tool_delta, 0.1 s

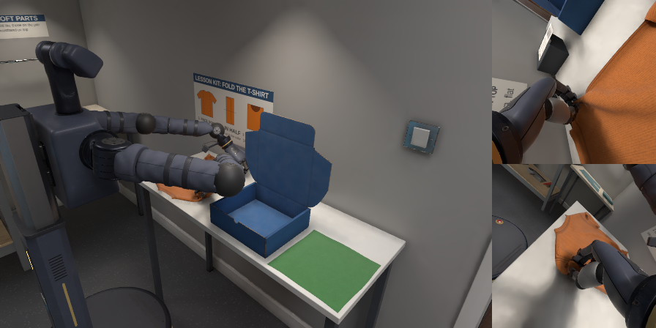R -171 713 1150, -6 100 5, -74 -8 66, 0, tips 17 46 120, 21 60 125, 4 58 124, -13 56 122, -27 58 110. L -17 712 1359, 20 95 24, -75 -1 66, 0, tips 16 -47 120, 20 -59 125, 4 -56 124, -13 -53 122, -28 -56 110. Base. Camera 1549, 1 44 90, 100 -1 0

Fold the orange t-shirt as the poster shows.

R500500504500501500500t503520490i499482493m500492497r500499500l500499500 L500502505499500500500t503479489i499520492m500507497r500502500l500501500 B500500500
